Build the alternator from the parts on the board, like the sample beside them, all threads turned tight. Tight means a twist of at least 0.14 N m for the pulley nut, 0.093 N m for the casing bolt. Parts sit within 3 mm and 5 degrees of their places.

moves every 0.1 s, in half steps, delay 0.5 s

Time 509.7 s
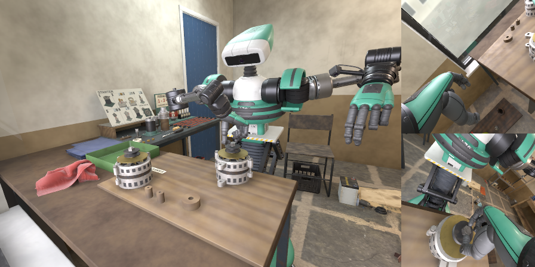C514 R526554419499600499583501555010t518528607i518564608m506543574r490540566l479540559e471516476 L598537371500600500574500567068t515495624i524412625m506412625r490460566l479461559e675498446

R498500501500584500500t500504498i500494498m500500497r500500497l500500498
R496500501500606500500t500505498i501493497m500500497l500500498
R498500501500610500500i501492497m500500497r500500497l500500498
R498500501500612500500t501505497m500500497l500500498
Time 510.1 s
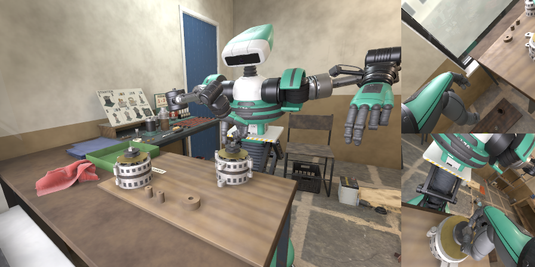C514 R525554419499600500584501554009t517529606i518562608m506543574r490540566l479540559e470516476 L598537371500600500574500567068t515495624i524412625m506412625r490460566l479461559e675498446

R499500503500612500500t501506497i502491496m500500497r500500497l500501498
R499500503499610498500t500504498i501493497m500500497r500500497l501501498
R500500504501610497500t500503498i501494497m500500497l500501498
R500500504502610499500t500502499i501495498m500501498r499501498l500501498
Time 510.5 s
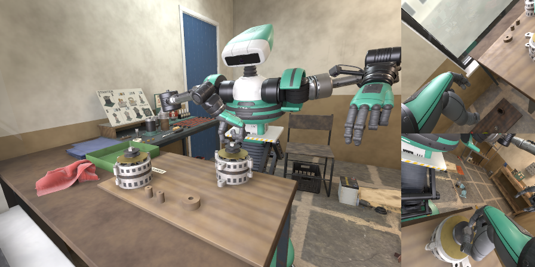C514 R525554419498600500600502499008t517530607i518563608m507544570r490540563l479540557e461518485 L598537371500600500574500567068t515495624i524412625m506412625r490460566l479461559e675498445

R500500504503608501500t500501499l500500499
R499500503501608502500i501495498m500500501r500502500l500499500
R499502503501610502500t500500499m500500502r500501502l500499501
R499502503501612502500m500500503l501499502
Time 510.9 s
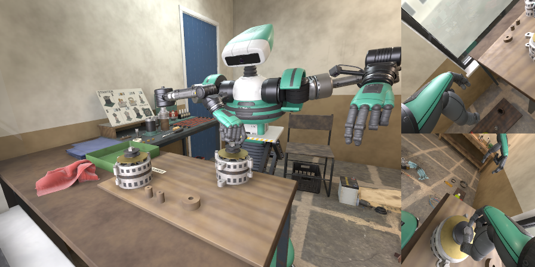C514 R525554419499600501570501428008t518530607i518563609m507544566r491540559l479541554e452513497 L598537371500600500574500567068t515495624i524412625m506412625r490460566l479461559e675498445

R499502503501612502500m500500502
R499500503501612502500t500503499i501494498
R499500503501606502500t500505498i501493497m500500498r500500498l500501499
R501500502501568502500m500500497l500501498
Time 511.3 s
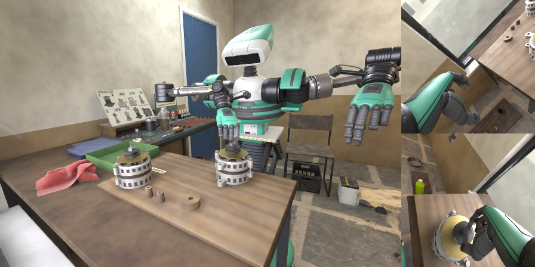C514 R524554419501600502500502400008t518530607i518563609m507544566r490541558l478541553e453508495 L598537371500600500574500567068t515495624i524412625m506412625r490460566l479461559e675498445

R501500502501528504500t500504498m500500497r500501497
R499500503501506502500t500503498i501494497m500500498l500501498
Rt500502499i501495498l500500499
Rt500501499m500500501r500500501l500500501
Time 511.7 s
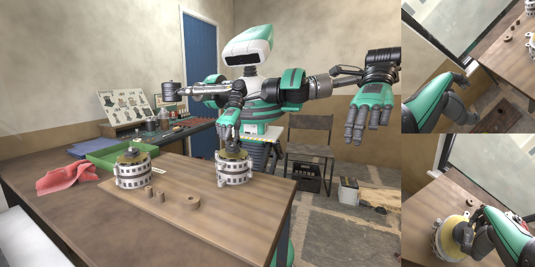C514 R524554419502600500430502429009t518529607i518562608m507544568r490542560l479540555e464507481 L598537371500600500574500567068t515495624i524412625m506412625r490460566l479461559e675498445

Ri500497498e502492499
Rt500500499i500499500m500500501r500500501l501500500
Rt500499500i500501500m500500499r500500499l500500499
hold
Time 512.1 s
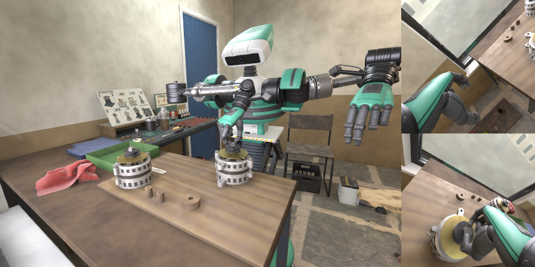C514 R524554420502600500416501446008t518530607i518562609m507544564r490542557l478541552e471508475 L598537371500600500574500567068t515495624i524412625m506412625r490460566l479461559e675498445

Rt500498500i500503500
R500500500t500497500i500503500
Rt499495500i499506500m500500502r500500502l501500501
Rt499497500m500499505r500500503l501499504
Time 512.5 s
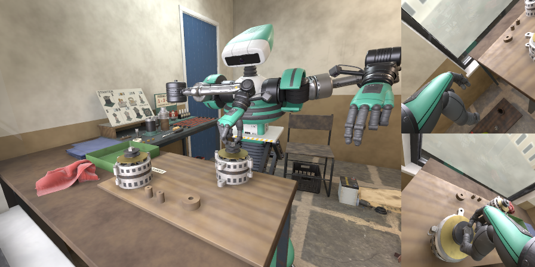C514 R524554420501600500416501446009t518529606i518563608m507544565r490542558l478541552e471507476 L598537371500600500574500567068t515495624i524412625m506412625r490460566l479461559e675498445

Ri499503499m500500506r500499504l500499503
Ri500500499m500500506r500500504
Rm500500505r500500502l500500502
Rr500500502
R500500500500492500500r500500502e497492503
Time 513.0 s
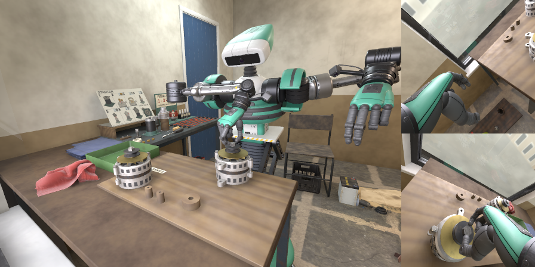C514 R524554420501600500416501446016t518525607i518568609m507544566r490542558l478541553e471507476 L598537371500600500574500567068t515495624i524412625m506412625r490460566l479461559e675498446

R500500500500456500500l500500502e472466528
R500498500500416500500r500499502
R501496502497394499500
R501500502497388499500
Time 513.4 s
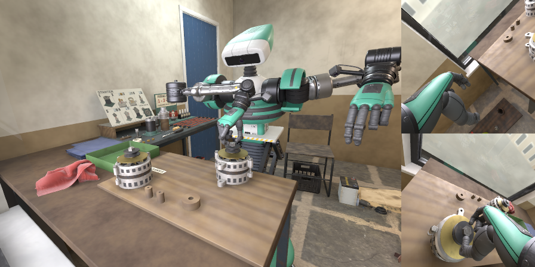C514 R524554420501600500416501446017t517524606i517569608m507543573r490542563l478540556e471507476 L598537371500600500574500567068t515495624i524412625m506412625r490460566l479461559e675498446

R500498500497388499500l501499501
R502498499499388498500
R502498499499392498500
R501496497497396497500
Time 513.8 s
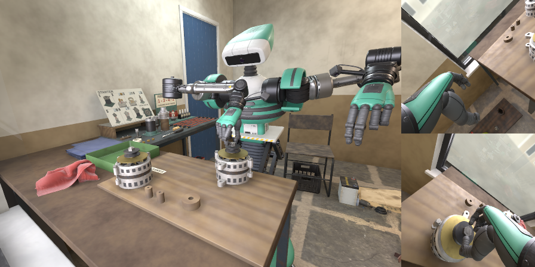C514 R524554419501600501443501418017t517524606i517569608m507543574r490541565l478540558e465503481 L598537371500600500574500567068t515495624i524412625m506412625r490460566l479461559e675498446

R501498497497398497500
R500498496497398499500
R500498496499396498500
R501500497499392498500
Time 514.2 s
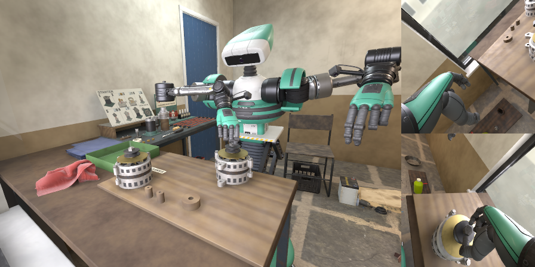C514 R524554419500600502518502402017t517524606i517569608m507543574r490541566l479539559e454507495 L598537371500600500574500567068t515495624i524412625m506412625r490460566l479461559e675498446

R502500499499390498500e541522441
R503500501497388499500
R503500501498388501500
R503500501498388501500e571486425
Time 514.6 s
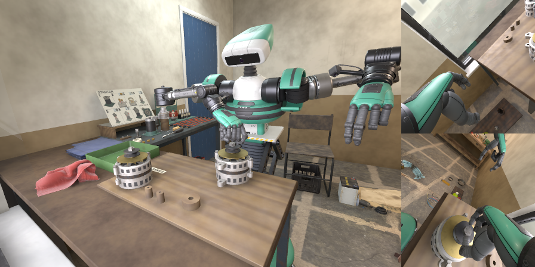C514 R524554419498600501578502438017t517524606i517569608m507543574r490541566l479539559e452512498 L598536371500600500574500567068t515495624i524412625m506412625r490460566l479461559e675498446

R502498499500416500500
R500498500501458502500
hold
hold
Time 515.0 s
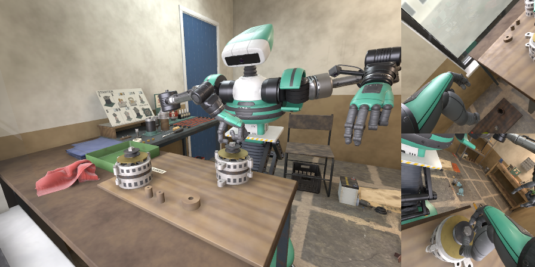C514 R525554419499600500599501511017t517524606i517569608m507543574r490541566l479539559e460518486 L598537371500600500574500567068t515495624i524412625m506412625r490460566l479461559e675498445

hold
hold
Rt500504500i500497500
R502502499499504498500t500505500i500495500
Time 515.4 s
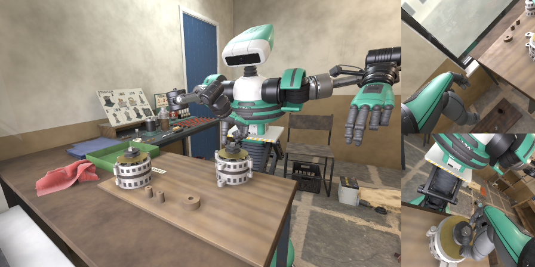C514 R526554419499600500583501556017t517524606i517569608m507543574r490541566l479539559e471516475 L598537370500600500574500567068t515495624i524412625m506412625r490460566l479461559e675498445

R502502499499506498500
Rt500503500i500496500
hold
Rt500502500
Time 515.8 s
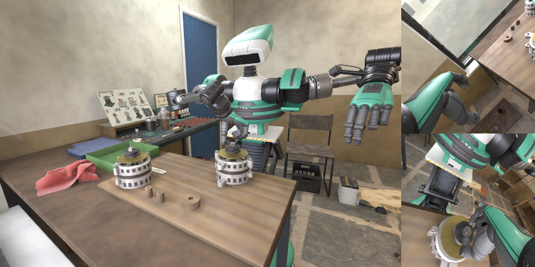C514 R525554419499600500583501556017t517524606i517569608m507543574r490541566l479539559e471516475 L598537371500600500574500567068t515495624i524412625m506412625r490460566l479461559e675498446

R500500500500510500500t501501498i501497498
R500500500500548500500m500500498r500500499l500500499
R498500501500586500500t501503498i501495498r500500498l500500498
R496500501500606500500t500504499m500500497r500500497
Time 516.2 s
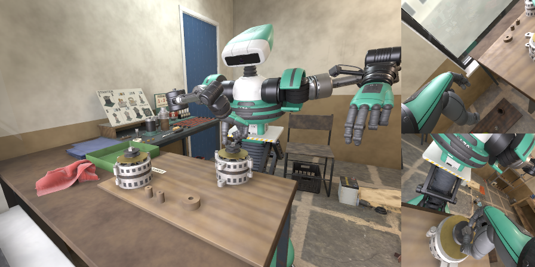C514 R526554419499600500584501554009t517530607i518563608m507543574r490541566l479539559e471516476 L598536371500600500574500567068t515495624i524412625m506412625r490460566l479461559e675498446

R499500503500610500500i501494498l500501498
R499500503500612500500t500505498i501493498m500500498r500500498l500501498
R499500503500612500500t500506497i501492497m500500498r500501498
R501500504500610500500m500500497l500500498
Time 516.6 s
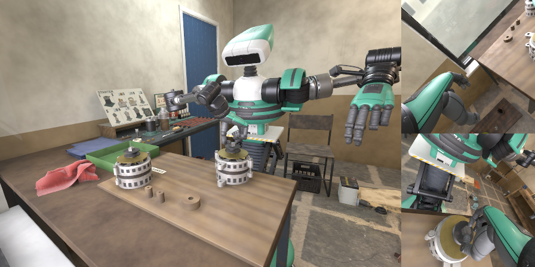C514 R526554419499600500594501535009t518529606i518563607m507544573r490541565l479539559e468517478 L598537370500600500574500567068t515495624i524412625m506412625r490460566l479461559e675498446

R501500504500610500500t501507497i502491496r499501498
R501500504500610500500t501508497i502490496m500500497r499500497l500501498
R501502504500610500500m500500497r500501497l501501498
R503502503500610500500t501507497i501491496r500501497l501501498
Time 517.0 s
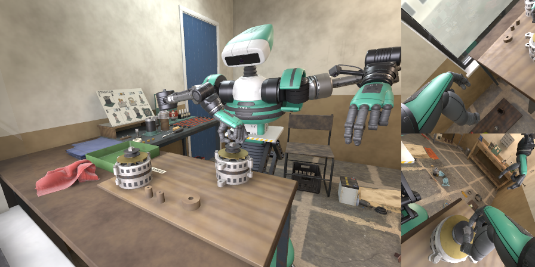C514 R525554418498600501591502459008t517530606i518563608m507544570r490541562l478540556e456517492 L598537371500600500574500567068t515495624i524412625m506412625r490460566l479461559e675498446

R501502504500610500500t501505497i501493497m500501498l500501498
R501502504503612501500t501504498i501494497m500501498r500501498
R501502502503612501500
R503502501501612502500t501503498i501495498
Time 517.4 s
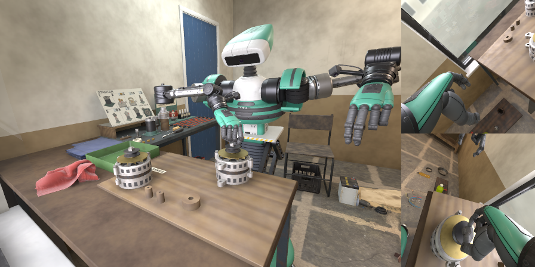C514 R524554419499600502536502407008t517530607i518563608m507544566r490542559l478541554e452510498 L598537371500600500574500567068t515495624i524412625m506412625r490460566l479461559e675498445

R501502502501602502500i500495498m500500501r500500501
R501500502501564502500
Rl501499501
hold
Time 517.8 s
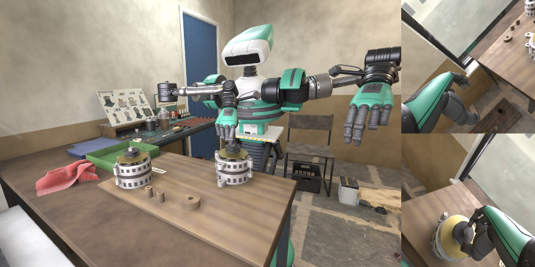C514 R524554419502600502459502409008t517530607i518563608m507545564r490543556l478542551e458507488 L598536371500600500574500567068t515495624i524412625m506412625r490460566l479461559e675498445

hold
Rt500502499i501496499e504490499
Rt500501500i500499500
Rt500499500i500501500
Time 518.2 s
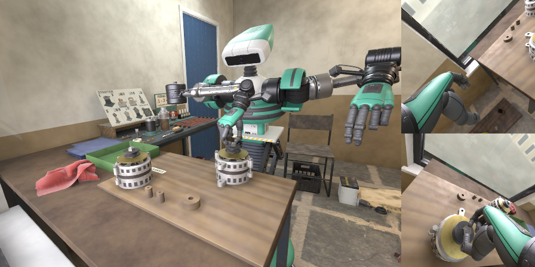C514 R525554419502600500416502445008t518530607i518563608m507545564r490543557l478542551e470509476 L598537371500600500574500567068t515495624i524412625m506412625r490460566l479461559e675498445

Rt500498500i500502500
Rt500497500i500503500
R500500500t500497500i500503500
Rt499496500i499505500m500499504r500500502l500500502
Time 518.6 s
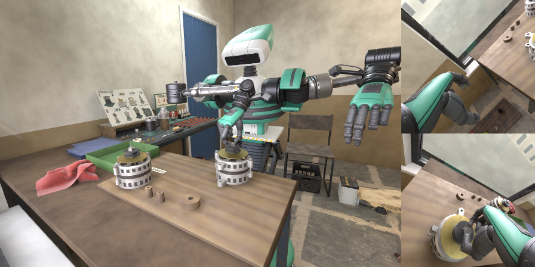C514 R524554420502600500416501445009t518530607i518563608m507545564r490543557l479541552e471508475 L598536371500600500574500567068t515495624i524412625m506412625r490460566l479461559e675498446

Rm500500506r500498506l500499503
Rt500499500m500500506r500499504
Ri500500499m500500505r500500503
Rm500499504r500500502l500500502
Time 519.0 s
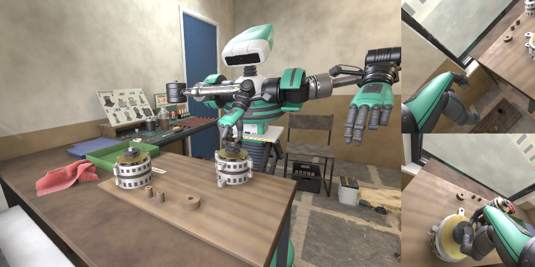C514 R525554419502600500416502445012t518527607i518565608m507545564r490543557l479541552e471508475 L598537371500600500574500567068t515495624i524412625m506412625r490460566l479461559e675498446

hold
R500500500500494500500r500500502
R500500500500458500500r500499501l500500502e473468525
R500500500500416500500r500499501
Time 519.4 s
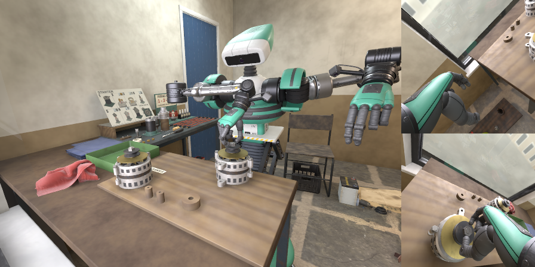C514 R525554419502600500416502445017t517525607i517569608m507544571r490542562l478540555e471508475 L598537371500600500574500567068t515495624i524412625m506412625r490460566l479461559e675498445

R499498503500392500500r500499501
R499498503499388498500l501500501
R500498500497388499500
R502498499497388499500
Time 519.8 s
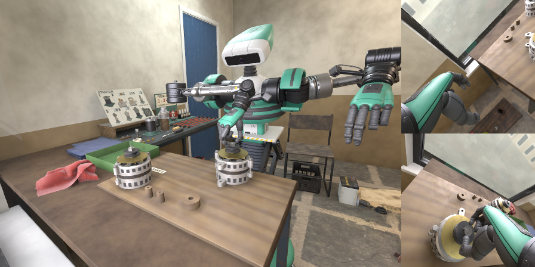C514 R525554419502600501419502442016t517525607i517569607m507543574r490542564l478540557e471508476 L598537371500600500574500567068t515495624i524412625m506412625r490460566l479461559e675498445

R501498497497392499500l500499501
R501496497497396497500
R501496497497398497500
R501498497499398498500
